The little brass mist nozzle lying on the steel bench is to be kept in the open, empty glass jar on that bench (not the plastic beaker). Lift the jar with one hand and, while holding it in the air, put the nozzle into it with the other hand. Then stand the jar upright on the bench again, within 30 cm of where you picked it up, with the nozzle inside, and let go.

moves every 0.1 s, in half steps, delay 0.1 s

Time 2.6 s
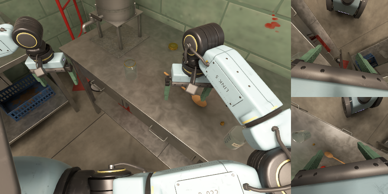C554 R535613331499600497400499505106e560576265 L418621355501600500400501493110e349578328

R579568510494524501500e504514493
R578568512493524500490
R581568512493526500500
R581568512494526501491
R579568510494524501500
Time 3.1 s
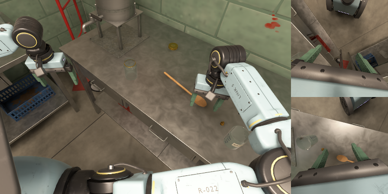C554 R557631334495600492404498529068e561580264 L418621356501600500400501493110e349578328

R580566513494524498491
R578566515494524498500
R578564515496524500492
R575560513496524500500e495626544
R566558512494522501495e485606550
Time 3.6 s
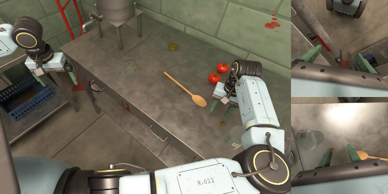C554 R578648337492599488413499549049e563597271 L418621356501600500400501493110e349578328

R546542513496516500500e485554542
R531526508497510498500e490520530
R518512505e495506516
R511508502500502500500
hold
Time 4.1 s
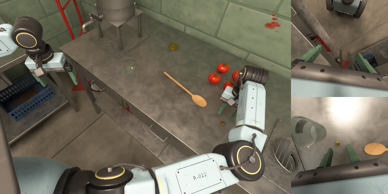C554 R588657339490598486419500559044e560611281 L418621355501600500400501493110e349578328

hold
hold
R500516496500502500496
R504532491500502500492
R504542486500502500500
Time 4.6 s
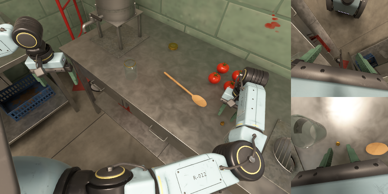C554 R588660338489598486420500560044e560612280 L418621356501600500400501493110e349578328

R503544485500502500488
R499540490
R499532494
R499518497
hold
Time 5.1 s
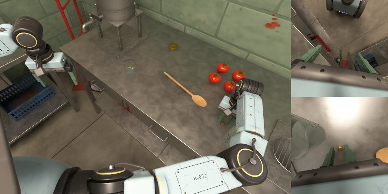C554 R589670336489598486420500561032e561612277 L418621356501600500400501493110e349578328

hold
R500502500500500500468
hold
hold
hold
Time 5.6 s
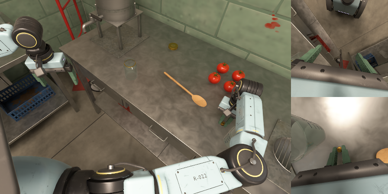C554 R588670336489598486420500561015e561612277 L418621356501600500400501493110e349578328

R500498500
R497486501500502500500
R492466505500504500500
R482438510500510500500
R468418517500518500500
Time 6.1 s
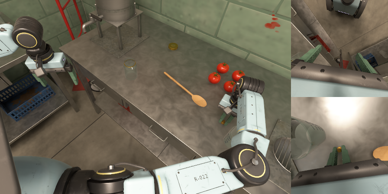C554 R587665336489598486422500562014e561611277 L418621355501600500400501493110e349578328

R456412524500524500500
R444416531500528500500
R430432538500528500500e495496523
R417450544500526500500e493496529
R410466547500524500500e491498532
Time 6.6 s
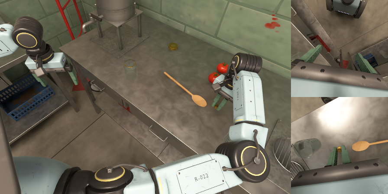C554 R573644344487599489438500579014e561608280 L418621356501600500400501493110e349578328

R405480551501522503500e489498536
R403490551501522503500e486504541
R401496553502520501500e482506546
R403498551500520500500e481502545
R403498551500522500500e477504547
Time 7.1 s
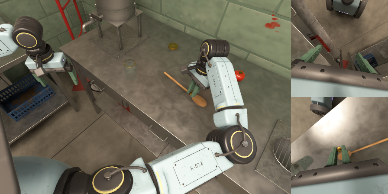C554 R547640358485599492455500589014e557608290 L418621356501600500400501493110e349578328

R404500550502522501500e475502550
R404500552502522501500e470500554
R404500552502524501500e466498557
R404500550500524500500e461500556
R404500550500522500500e456502557
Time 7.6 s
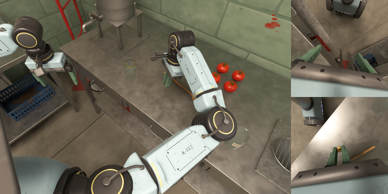C554 R521640372483599496475500597014e549608304 L418621356501600500400501493110e349578328

R404500552502522501500e451504557
R404500552502522501500
R404500550500522500500
R405500551500522500500
R404500552503522499500
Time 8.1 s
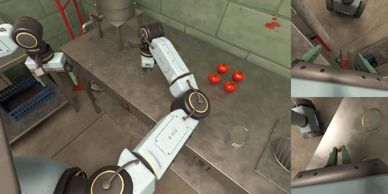C554 R495640385483598498495501600014e535609320 L418621356501600500400501493110e349578328

R404498552503522499500
R405500551502522501500
R404500552502522501500
R405500551502522501500
R411498550503520499500
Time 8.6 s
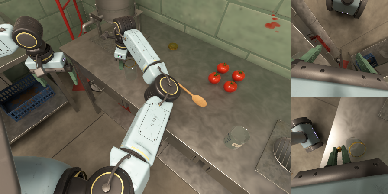C554 R469640399483598502516500599014e514607333 L418621356501600500400501493110e349578328

R417498544501518498500
R437498535500514500500
R459500523502510501500
R477500514502506501500
R488498507
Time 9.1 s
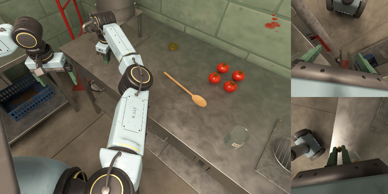C554 R452640408483598505529500596014e492602339 L418621356501600500400501493110e349578328

R495498504
hold
R500500500500502500500
hold
hold
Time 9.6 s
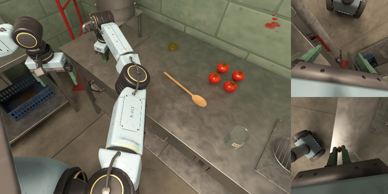C554 R451640409483598505530500595014e489601340 L418621356501600500400501493110e349578328

R500516500
R500532500
R500556500
R500574500
R501588498
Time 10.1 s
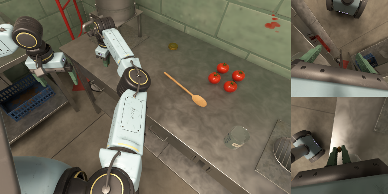C554 R451648409483598505530500595014e490605339 L418621355501600500400501493110e349578328

R500586500
R500572500
R500556500
R500538500
R500524500
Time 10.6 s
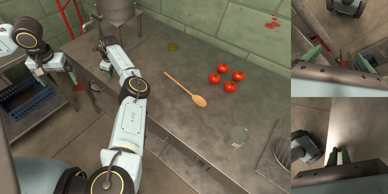C554 R451668409483598505530500595014e490615338 L418621356501600500400501493110e349578328

R500510500
hold
hold
R500500500500498500518
hold
hold
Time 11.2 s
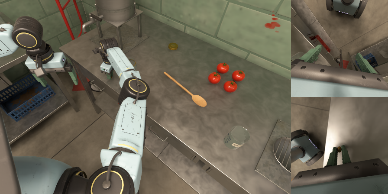C554 R451670409483598505530500595017e490616338 L418621356501600500400501493110e349578328

hold
R500496500
R500484500
R499468497502502501500 L502502501
R500456478503502509500 L505506508503504499500
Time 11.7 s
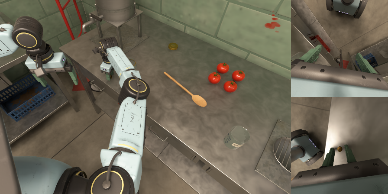C554 R451668409483598505529500596032e490615338 L418621356501600500400501493110e349578328

R499448454505500518500 L510514518507508497491
R505452441507500526500 L518524531512516496500
R510456437507500533500e601538458 L526536545519524493486
R529462440509500537500 L532544557523528491500
R551470447509500537500 L535548561523528491492
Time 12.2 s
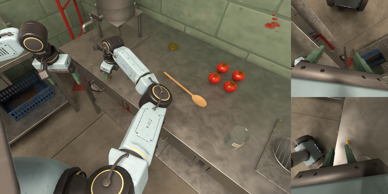C554 R452656398467594511530499595032e511620332 L421626362504600509400504504092e351581329

R571478456509500534500 L535548561523530491500
R586486463510500533514 L535546561524530489491
R592490471509500534500 L535546561524530489500
R594492480509500534525 L535546561524530492491
R587496494511500535500 L536546562524530492500e517532504
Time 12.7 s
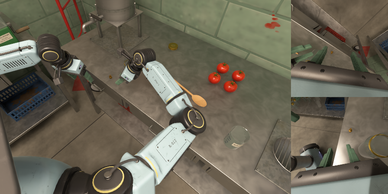C554 R471650387440577520531499595046e538626312 L430639378518595526406509532075e354591331

R577498509511500535515 L537546560524530489491e517532504
R561502530511500535500 L536546559524530489500
R547504549511500535515 L535544561525530490491
R533512564510500533500 L534544558524530489500
R522510576511502531515 L534542555523528491496
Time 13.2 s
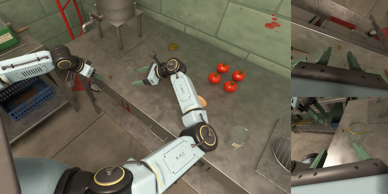C554 R490650392418551527531500595089e542631303 L440651394534586539419505559048e359601332

R509510568508502524500 L528532545519522493500
R502508549506500516507 L520522532513516494500
R499504531503500509500 L512512518508510495500
R498502518 L506508509505504496500
R499500509 L504502505
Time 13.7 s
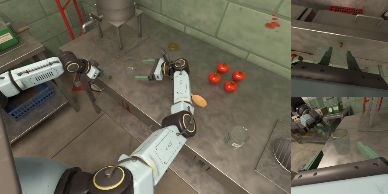C554 R493652406410531530532500595110e529633316 L446659405546578543432500573044e366610331

hold
hold
R488506504 L506512506500500500496
R475512510 L510524514500500500492
R457518515 L514532519
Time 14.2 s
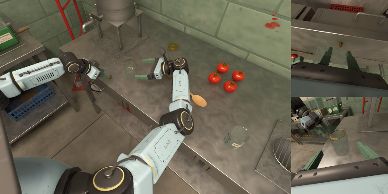C554 R492652408410531530532500595110e528632318 L447660406547576544432500573040e367612331

R446520520502500501491 L516532520500502500496
R442520520 L515528517
R445518519500500500487 L513522513
R457514515 L507512507
R470510509
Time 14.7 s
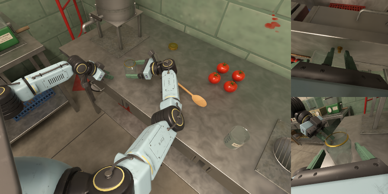C554 R479657412410531530532500595092e520635322 L451668411548577543433500574032e378616329

R485506505
R494502501
hold
hold
R502500501500500500460 L500500500500500500468
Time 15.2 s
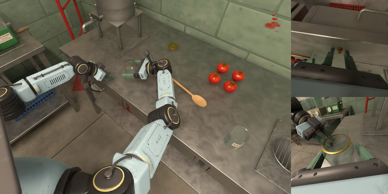C554 R475659414410531530532500595092e517635323 L451668411548577543433500574032e379616329

R500500500500500500460
R500500500500500500460
R500500500500500500460
R500498500500500500490 L500498500
R500486500500500500490 L502486501
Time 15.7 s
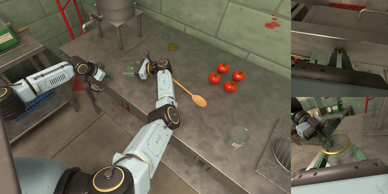C554 R475659414410531530532500595069e517635323 L451668411548577543433500574014e379616329

R500470500502500497490 L500468500
R502456501510500488500 L498442499
R502454501519500479500 L498422499e482454510
R501458498523500475500 L504410491501502498500e476448511
R499462497525500473500 L505404482501504498500e470446509
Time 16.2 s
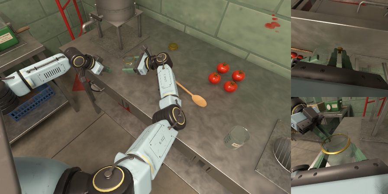C554 R475650414414538533531488594069e522633322 L451654411548576544433500574014e376610330

R493466496523500472500 L506406473501504498500
R485466493523500472500 L506406468
R480466487523500472500 L509408463501502498500
R473466483523500472500 L511410462
R468466479523498475500 L511418464500502500500
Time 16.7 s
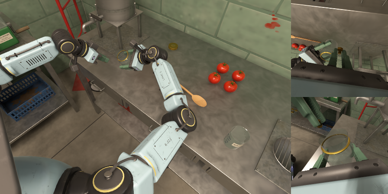C554 R472641412426551544524460588069e529629318 L453629402550575543435500576014e369597332

R467470481521498478500 L513432468500504500500
R475478484515500484500 L517454480
R482486488510500488500 L517476492501502498500
R492492495504500493500 L512492500
R496496500502500497500 L505500503
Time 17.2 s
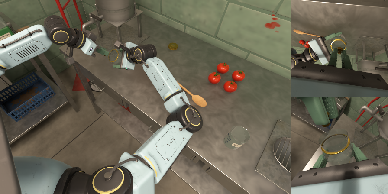C554 R465635408435556551516444581069e533626316 L457616397551575542436500577014e369589331

R498498499
R498498499 L502502501
hold
hold
L505510503
L511522505
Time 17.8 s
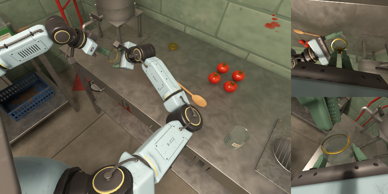C554 R465635408436557552515443581069e533626317 L457616397551574543436500577014e370589331

L518530509e520510499
L520532513e525510497
L519526515
L514520511500500500510
L507510507500500500507
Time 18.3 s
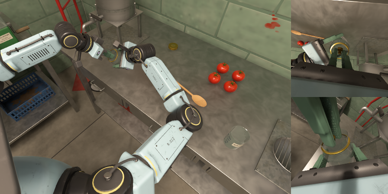C554 R465635408436556552515443581069e533626317 L462623400551575542436500577014e376592331

hold
hold
hold
hold
L491488492
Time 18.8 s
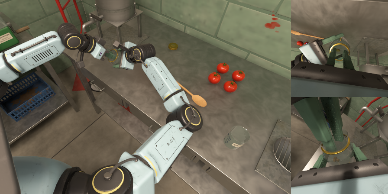C554 R465635408436556552515443581069e533626317 L463624401551575542436500577021e377593330

L481474485
L466454476
L453440465
R506502502496500502500 L441434462
R513508506492500509500 L434434462e420464491
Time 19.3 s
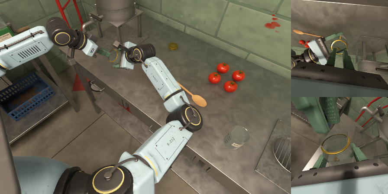C554 R465635408436556552515443581069e533626317 L456615396551574543436500577021e367588331

R524518515486500517500 L432442465e422468488
R532526521481500521500 L439454470e437476488
R535530520478500526500 L454466480e454484490
R531532518477502528500 L471478486
R525530514477502528500 L485488493
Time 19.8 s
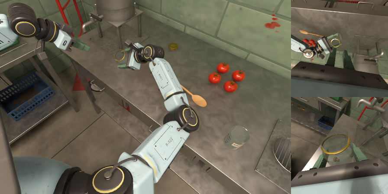C554 R471640412426552544523458588069e531628318 L440601387552574543436500577021e349581329

R517530511477500528500
R510530507477500528500 L500500500
R505528503475500527500
R501532498477500525500
R497536498480500523500
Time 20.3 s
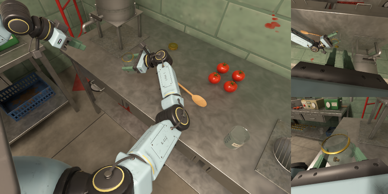C554 R475648414414539534531486594069e523632321 L438600387551574543436500577021e348580328

R498538499487500516500
R500534500493502507500
R500528500
R500522500500500500500
R500510500
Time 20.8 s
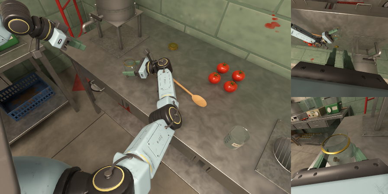C554 R475658414410531531532500595069e518634323 L438600386551574543436500577021e348580328

hold
hold
R500504500500500500525
hold
R500500500
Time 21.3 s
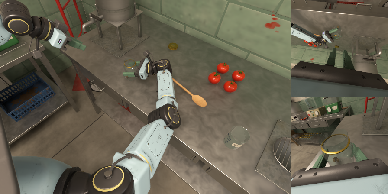C554 R475659414410531530532500595077e517634323 L438600386551574543436500577021e348580328

hold
R508496498
R520494494
R539488487
R558480480
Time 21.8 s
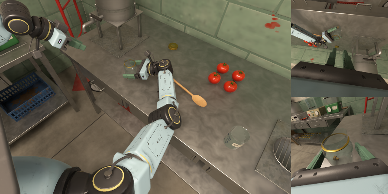C554 R477658413410531531532500595094e518634322 L438600387551574542436500577021e348580328

R574472474
R582466472
R578464474
R566464479
R551468483
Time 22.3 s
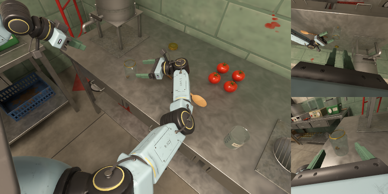C554 R496651407410531531532500595094e529631317 L438600386551574543436500577021e348580328

R536476488
R520486494
R508494498
hold
hold
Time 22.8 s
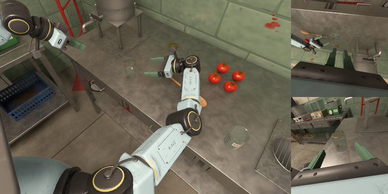C554 R504645404410531531532500595094e533628315 L438600386551574543436500577021e348580328

hold
hold
hold
hold
hold
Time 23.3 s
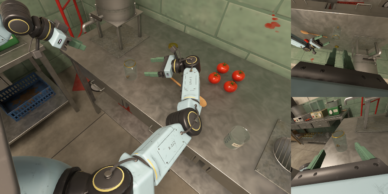C554 R504645404410531531532500595094e533628315 L438600386551574543436500577021e348580328

hold
hold
hold
hold
hold
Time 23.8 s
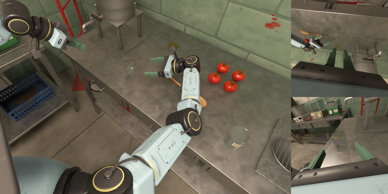C554 R504645404410531531532500595094e533628315 L438600386551574543436500577021e348580328

done
